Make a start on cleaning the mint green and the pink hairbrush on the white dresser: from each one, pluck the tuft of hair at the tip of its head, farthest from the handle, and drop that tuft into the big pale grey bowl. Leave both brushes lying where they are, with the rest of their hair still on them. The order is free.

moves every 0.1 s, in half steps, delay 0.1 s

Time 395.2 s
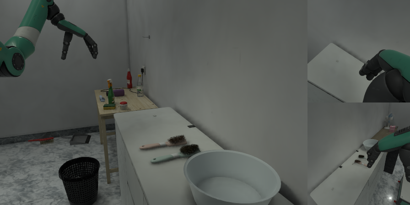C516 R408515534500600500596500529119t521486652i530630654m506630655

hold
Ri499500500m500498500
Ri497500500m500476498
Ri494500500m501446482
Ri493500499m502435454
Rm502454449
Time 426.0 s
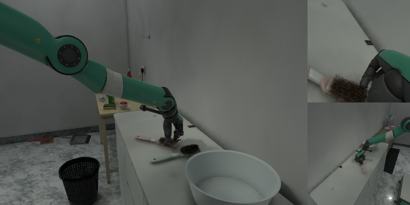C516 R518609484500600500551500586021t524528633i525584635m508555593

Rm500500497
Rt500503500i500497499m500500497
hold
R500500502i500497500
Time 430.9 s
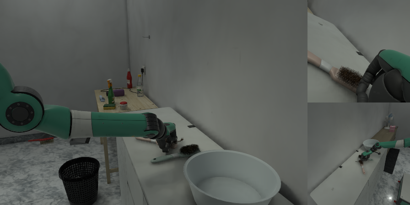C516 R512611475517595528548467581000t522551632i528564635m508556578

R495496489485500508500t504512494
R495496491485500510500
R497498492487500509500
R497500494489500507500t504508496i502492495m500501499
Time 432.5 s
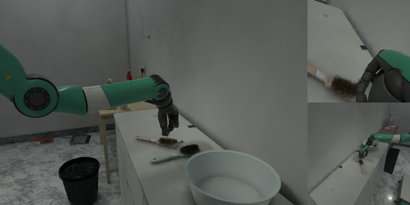C516 R513593475501600501551499586000t523549632i529566635m508555585

R503472506t501503499i500497499m500500496
Rt500498501i498501501m500500496
R500498500m500501498
Rm500500501
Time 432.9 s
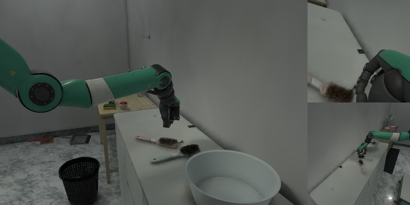C516 R514587477500600500551500586000t523550632i530565635m508555581

Rm500500503
R502502502t501497500i500503500m500499504
R503508506t500488502i498514501m500499506
R505514511500498500500t500478502i497522501m500500508
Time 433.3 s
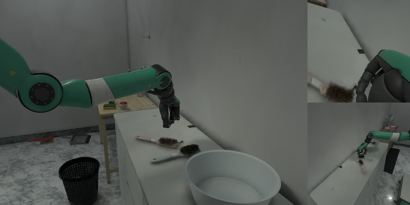C516 R514587477500600500551500586000t524547632i529568635m508554584

R507520511t500479501i497522500m500500508
R509524513i498515499
R509524513t501493499i499507499
R509526513500498500500t500497500i499502500
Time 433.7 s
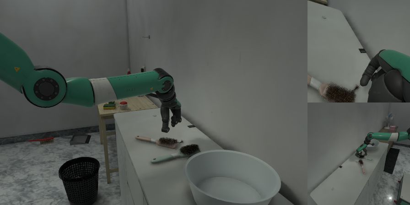C516 R515591480500600500550500586027t524525634i525592636m508554592

R509528511t500499500
R507528511
R505528509i500499500
R503530506t500501500
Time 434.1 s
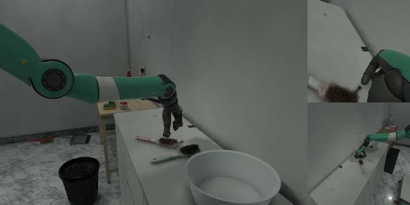C516 R517598482500600500549501587030t524523634i525594636m508554593

R503530506
R504528504
R504524504
R502522502
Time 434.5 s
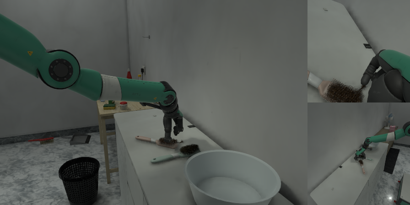C516 R518604484500600500549501587029t524524634i525593636m508554593

R500520500
R500514500
R500508500
hold
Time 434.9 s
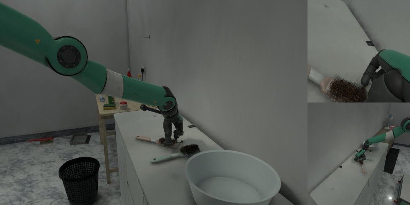C516 R518609484500600500550500587029t524524634i525593636m508554593

R498502498
hold
Rt500504500i500495500
hold
hold
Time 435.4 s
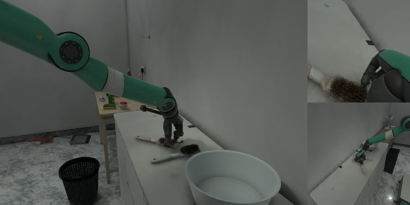C516 R518609484500600500550500587028t524525634i525592636m508554593

Rt500504500i501494500
hold
Rt500499499i500499499
Rt501503498i501496498m500500498
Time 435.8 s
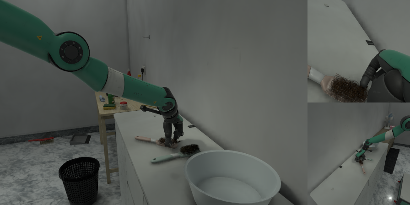C516 R518609484500600500550500587021t524529634i525586636m508554593

Rm500500497
Rm500500497
R500500500t500502500i500497500m500500498
Rm500500498
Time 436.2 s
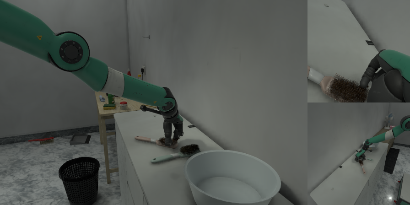C516 R518609484500600500550500587018t525531632i526583634m508554590

R500500500t500502500i500497500
R500500502t500502500
Rt500503500i501497499
R500500500i501497499
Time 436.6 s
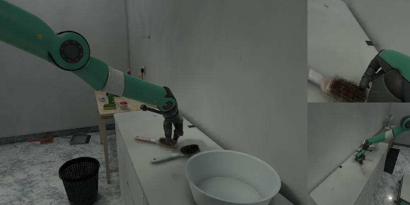C516 R518609484500600500550500587014t525533632i526581635m508554588

R500500500t500503500i500497500
R500500502i500497500m500500499
R500500502
R500500500t500503500i500497500
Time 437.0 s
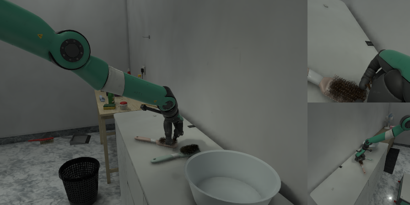C516 R518608484500600500550500587011t524534632i526579634m508554588

R500500500
Rt500503500
R500500500t500503499i500497499
Rt500504499i500496499
Rt500504499m500500499
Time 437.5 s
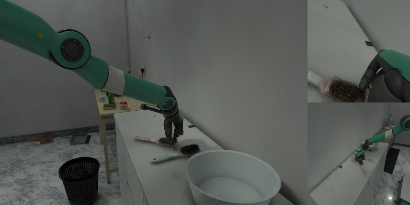C516 R518608484500600500550500587007t524537632i526576635m508554587

Rt501504500i501496499
Rt501504500i501495499m500500499
Rt500504499i501495498m500500499
Rt500505499i500495499
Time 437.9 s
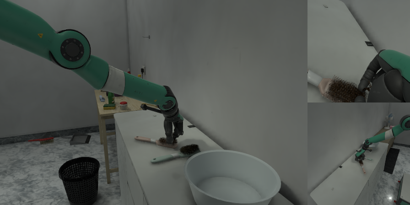C516 R518608484500600500550500587001t525542631i527572634m509554586

Rt500505499i500495499m500500498
Rt501505499i501495499
Rt501505499i501494498
Rt500505499i501494498m500501499
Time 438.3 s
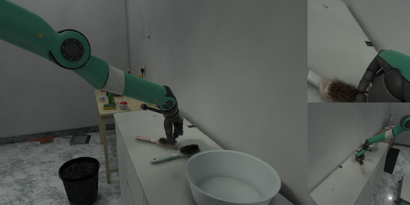C516 R518608484500600500550500587000t525547630i528567633m509554584

Rt500506499i501494498
Rt500507498i501493498m500501499
Rt501507498i501492497m500500499
Rt501508497i502491496m500500499
R498502500t502509496i502491495m500500498
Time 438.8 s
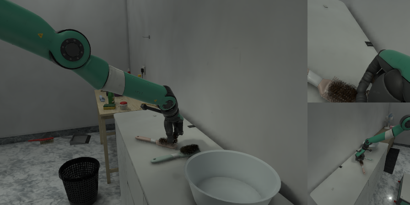C516 R519608484500600500550500587000t524549631i528565634m509555583

Rt502510496i502490495
hold
Rt501511495i500489494m500500499
Rt501512494i500488493
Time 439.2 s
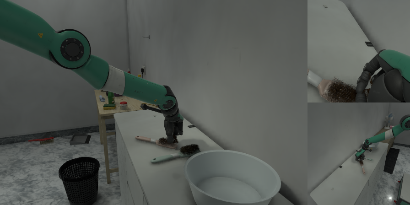C516 R518608484500600500550500587000t525550631i530565634m509555581

Rm500500499
Rt503512494i498489493m500501499
Ri501487492m500501499
Rm500500499
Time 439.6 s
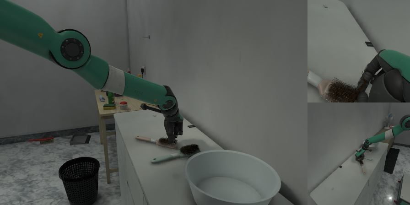C516 R518608484500600500550500587000t522551631i528564634m509555580

hold
Rt505513494m500500499
R502504500504500498500
R500502498511500493500
R497500494513500491500
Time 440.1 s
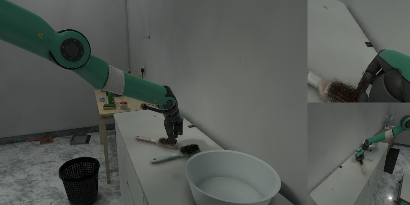C516 R519608485500600501550499587000t522551631i528564634m509556579

R493500491515502492500
R495500493519502490500
R495498491526500485500
R491500487528500483500
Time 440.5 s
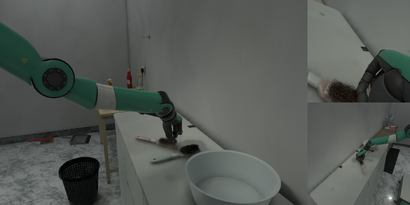C516 R518607484507599512550486586000t522552631i528564634m509556579

R492502485526500485500
R494502485519500488500
R497502492511500495500
R500502498504500498500
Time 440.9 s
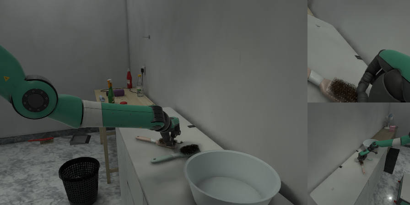C516 R517607482518594530547465581000t522552631i528564634m509556579

hold
hold
R500496500496500504500t504511495i502489493m500500501
R502492502489500507500t504498499i500502498m500499505
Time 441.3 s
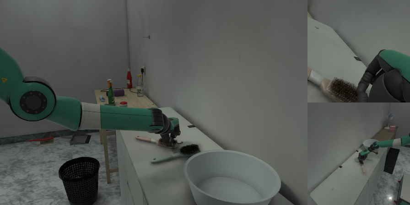C516 R517607482518593531547464581000t522552631i528564634m509556579

R505488507483502508500t501482502i497517501m500501508
R505488509479500512500t500474503i497523501m500499511
R507490509476500513500t501478503i497521502m500499509
R507492507476500513500t501488501i498514501
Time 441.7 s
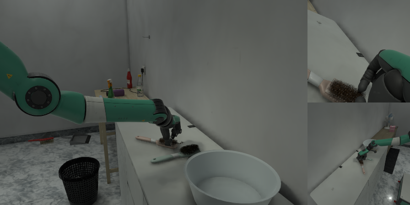C516 R517606482511597520549477584010t523536633i526579635m509555587

R505496507479500512500t501495500i499507500
R503496506483500510500m500500501
R502498504487500509500
R502500502491500505500
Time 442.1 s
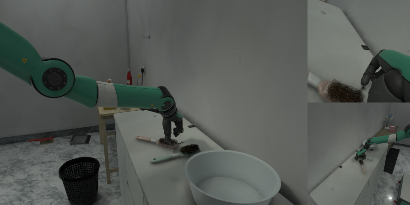C516 R518605483502600504550495586029t524524634i524592635m509554592

R500504502
R500504500498500500500
R500504500
R502504500
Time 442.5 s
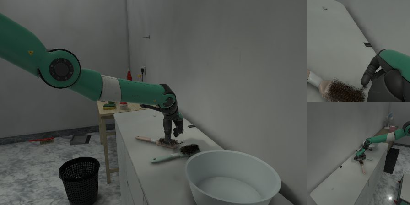C516 R518606483500600500550500586029t524524634i524592635m509554593

R500508500
R500508500
R500510500
R500510500
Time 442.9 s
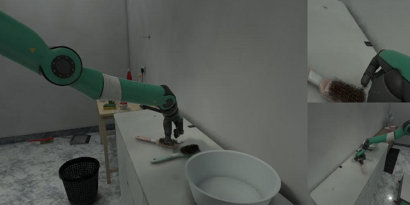C516 R518607483500600500550500586029t524524634i524592635m509554593

R500508500
R500506500
hold
R500500500
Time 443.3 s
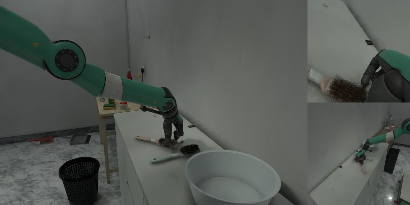C516 R518609483500600500550500586029t524524634i524592635m509554593

hold
hold
Rt501505499i501495500
Rt500511499i501489500
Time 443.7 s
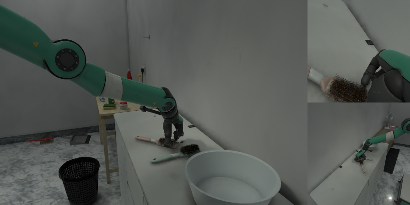C516 R518609483500600500550500586029t524524634i524592635m509554593

Rt500502499i500498499
Rt500505499i500496498m500500497
Rt500502499i500498499m500500496
hold
